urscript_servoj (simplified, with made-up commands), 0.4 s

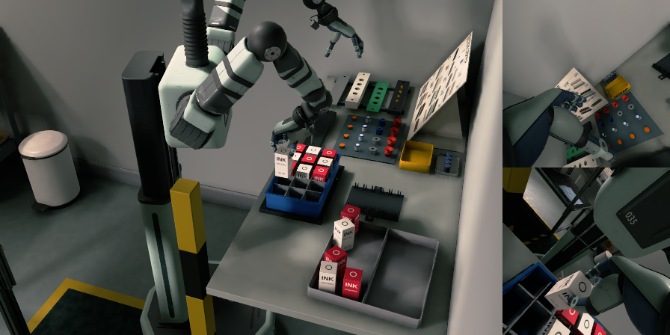R joints 145 2 27 119 -12 -58 -130, 295 -59 168, 0 -2 -100, -96 27 0, 22, tips 13 16 104, 12 63 105, 6 38 53, -9 36 48. L joints 170 36 34 117 51 -19 -19, 468 229 344, 0 0 -100, -100 0 0, 81, tips 13 10 103, 18 -89 104, 3 -89 105, -11 -90 102. Torso joints 762. Base. Camera 359 -1401 1076, -10 81 -58, 99 10 -3
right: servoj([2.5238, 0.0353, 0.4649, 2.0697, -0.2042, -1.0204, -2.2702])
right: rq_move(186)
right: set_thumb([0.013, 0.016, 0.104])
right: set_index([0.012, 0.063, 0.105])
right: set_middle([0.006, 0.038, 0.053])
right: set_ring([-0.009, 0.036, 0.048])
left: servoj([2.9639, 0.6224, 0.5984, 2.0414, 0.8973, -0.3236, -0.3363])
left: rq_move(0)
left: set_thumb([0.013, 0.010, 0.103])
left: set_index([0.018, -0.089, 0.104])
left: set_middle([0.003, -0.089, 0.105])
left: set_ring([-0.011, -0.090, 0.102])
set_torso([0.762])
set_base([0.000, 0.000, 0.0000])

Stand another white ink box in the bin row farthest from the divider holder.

right: servoj([2.4947, 0.0184, 0.4497, 2.0738, -0.2053, -0.9803, -2.2932])
right: rq_move(231)
right: set_thumb([0.014, 0.030, 0.101])
right: set_index([0.015, 0.049, 0.102])
right: set_ring([-0.009, 0.037, 0.048])
left: servoj([2.9661, 0.6239, 0.5984, 2.0439, 0.8979, -0.3232, -0.3358])
set_base([0.000, 0.000, -0.0001])
